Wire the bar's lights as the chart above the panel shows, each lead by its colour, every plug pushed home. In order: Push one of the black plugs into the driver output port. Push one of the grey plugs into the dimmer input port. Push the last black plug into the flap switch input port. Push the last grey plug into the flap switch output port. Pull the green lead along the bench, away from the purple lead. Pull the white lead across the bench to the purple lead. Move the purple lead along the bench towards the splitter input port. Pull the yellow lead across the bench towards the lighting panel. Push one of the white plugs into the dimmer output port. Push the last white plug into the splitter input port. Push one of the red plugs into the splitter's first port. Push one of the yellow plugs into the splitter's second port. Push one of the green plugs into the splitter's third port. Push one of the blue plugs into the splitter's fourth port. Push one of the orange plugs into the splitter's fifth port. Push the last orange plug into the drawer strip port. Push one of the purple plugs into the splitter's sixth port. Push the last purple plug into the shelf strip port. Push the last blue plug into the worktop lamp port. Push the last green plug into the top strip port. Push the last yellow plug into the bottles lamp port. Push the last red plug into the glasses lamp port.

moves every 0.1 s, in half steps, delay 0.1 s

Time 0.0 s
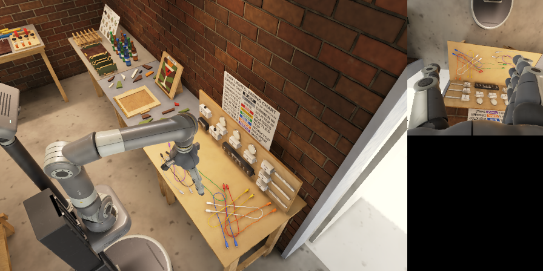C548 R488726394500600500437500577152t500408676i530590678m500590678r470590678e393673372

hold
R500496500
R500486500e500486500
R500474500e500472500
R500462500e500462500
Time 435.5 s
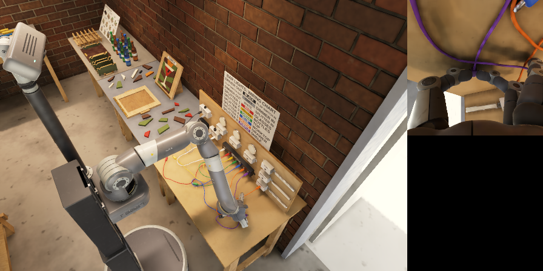C548 R562862415541588522477486596006t500482657i530614666m500512659r470614666e495725451

Ri500494504m500492496r500494504
Rt500506497m500491496r500495503
R502498501t500507497i500497502m500490495
R506484502m500489495
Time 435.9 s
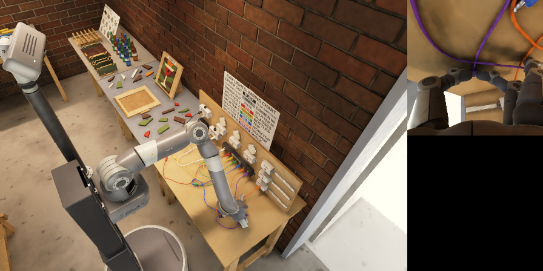C548 R562862415541588522477486596006t500482658i530608669m500512659r470607670e495725451

R512468501t500508496m500488494e498482501
R522452504504494501500t500509495m500487493e499468496
R531442506506488502500m500486492
R539434510510484503500t500510495m500485492
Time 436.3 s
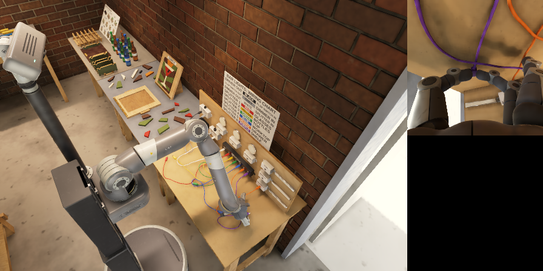C548 R566854416540588525475485595006t500483658i530606671m500512660r470606670e495719449

R538426520515482506500t500510494m500485491
R528418536521478507500t500511494m500484491r500499500
R513414553526476511500t500512494m500483490r500499501e509450457
R504420565528476513500
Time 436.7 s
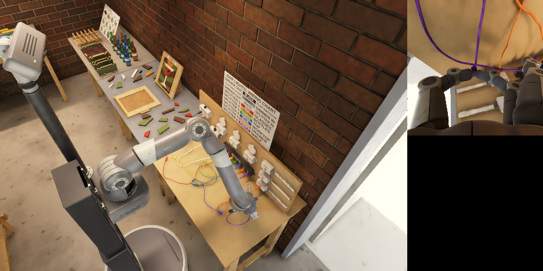C548 R572838423532585541462472588005t500483658i530606671m500511660r470605671e498708440

R504430571526476513500t500513493i500498501m500481489r500499501
R514458574522480512500t500513492m500480488r500498501
R523484572516486510500t500514492i500498501m500479487r500497501
R522502557511492507500t500514491i500498501m500478486
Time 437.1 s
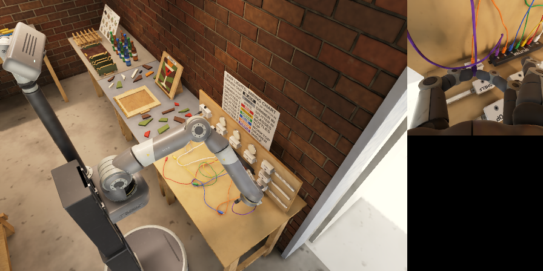C548 R574825439517579559452454575005t500483659i530604672m500512661r470604672e499705435

R518508542507496504500t500515491i500497501r500498501
R511504521t500515490i500497501m500477485r500498501
R504500507
Rt500516490i500498501m500476484r500498501
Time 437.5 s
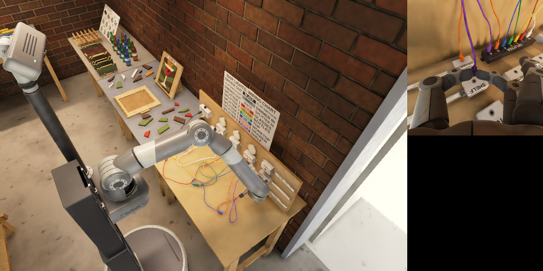C548 R577826446513577562452450572005t500483659i530601673m500512661r470601673e500708434

Rt500516489m500475483r500497502
Rt500517489i500497502
Rm500474482r500497502
R502500501500498500500
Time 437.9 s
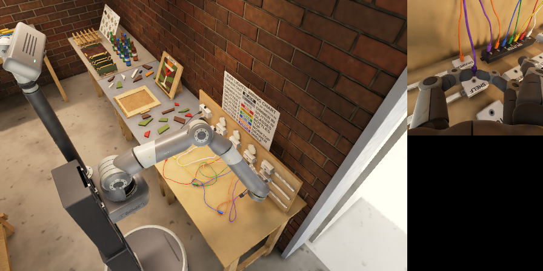C548 R577826446513577562452450572005t500483659i530599674m500512661r470599675e500708434

R511498507499492502500t500518488i500497501m500473481r500497501
R517498513499488504500
R521498514
R521498514500498500500
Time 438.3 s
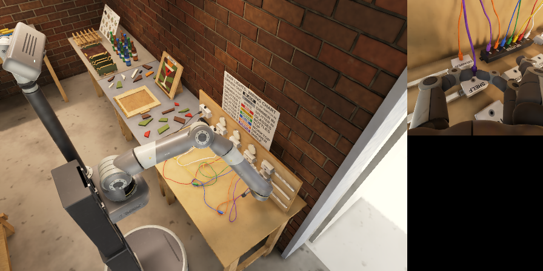C548 R580826448508578563448449569005t500483659i530595676m500512661r470595676e502711432

R515498512
R512500509
R511502507
R509502506
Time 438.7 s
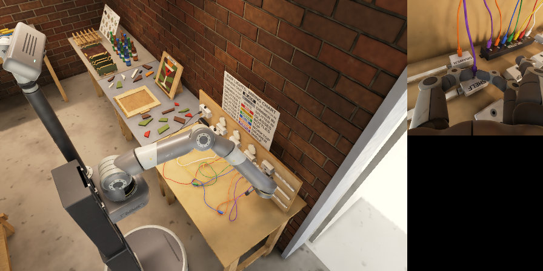C548 R583826451508578563448450569005t500483659i530595676m500512661r470595676e503713432

R507500506
R506498508
R508498508
R508498510
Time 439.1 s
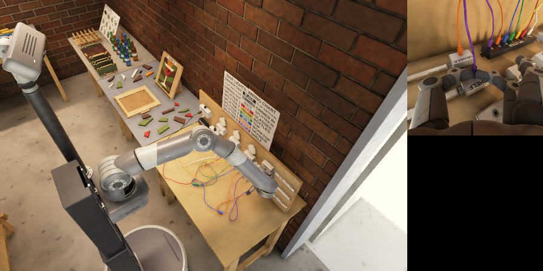C548 R584826451508578562448450569004t500483659i530595676m500511661r470595676e503714432

R510498511
R512498511
R511498513501500498500
R513498514
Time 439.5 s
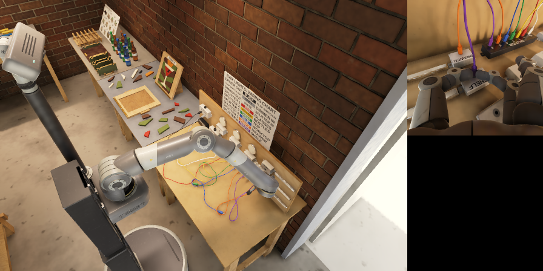C548 R585826451508578562448450569004t500483660i530595676m500511661r470595676e503715432

R514498516
R513498514
R513498514
R512500516
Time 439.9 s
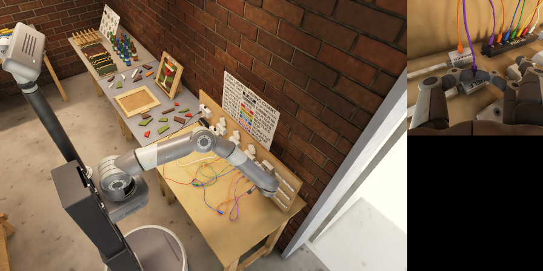C548 R586826452508578562448450569005t500483660i530595676m500511661r470595676e503716431

hold
hold
hold
hold
hold
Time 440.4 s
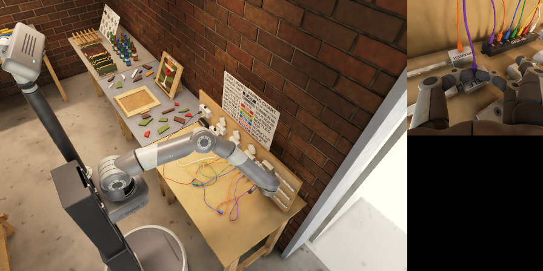C548 R587826453508578562448450569004t500483660i530595676m500511661r470595676e503716431

R502500509t500515490m500479487
R498500506t500505497m500492496
Rt500499500m500501500
R498502506t500498500m500502500
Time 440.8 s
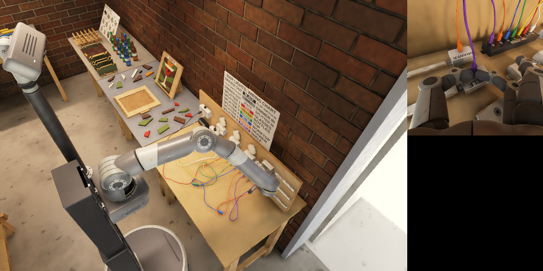C548 R587826453509578562448450569005t500483660i530595676m500511661r470595676e503715432

R493510502506504502500t500496500m500504500
R486516498512510501500t500495500m500505500
R488512497510508501500t500494499i500514493m500507500r500514492
Rt500496498i500520489m500506499r500520488
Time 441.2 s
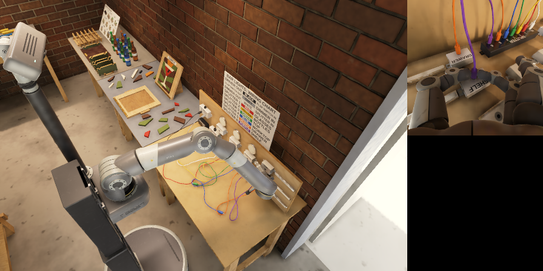C548 R585828453511574567451446568015t500478659i530598674m500516661r470598674e503715430

Rt500500499m500503500r500520488
Rt500508499i500518487m500495499r500518487
Rt500507500m500495500
Rt500506500m500495500
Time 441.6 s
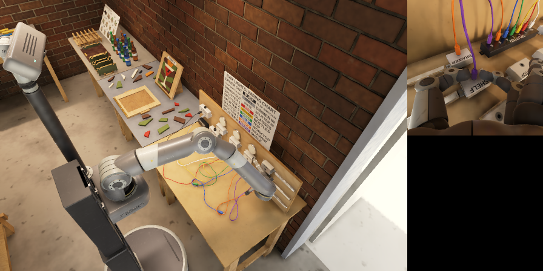C548 R585828453511574567451445568011t500481658i530622659m500516660r470622659e504715430

Rt500499500m500495500
Rt500504497i500499501m500491495r500498502
Rt500510493i500495504m500482489r500494505
Rt500516490i500491507m500477484r500493506
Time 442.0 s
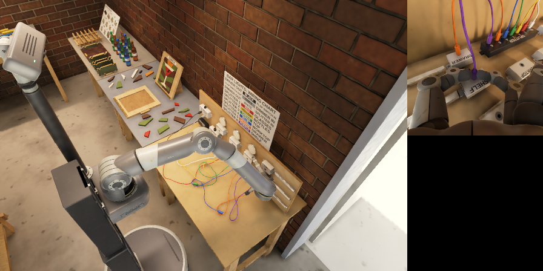C548 R585828453511574567451446568007t500482658i530622659m500513659r470622659e504715430

R503498503497500505500i500492506r500492506
R507496504493500511500t500516491i500492506m500477485r500492506
R511496507497500505500i500492505r500492506
R512498509501500498500i500492505m500476485r500492505
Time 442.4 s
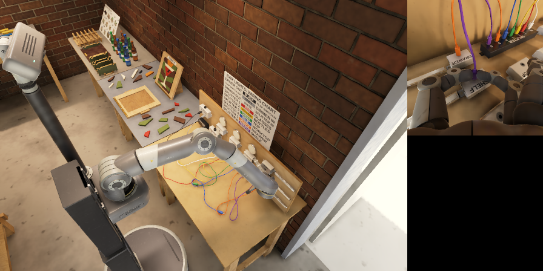C548 R585828453507576564454445570006t500483657i530612667m500513659r470612667e504717430

R516500510503500495500t500515492i500492505r500492505
R515500512503500495500i500492505r500492505
R515500512i500492505r500492505
Ri500492504r500492504
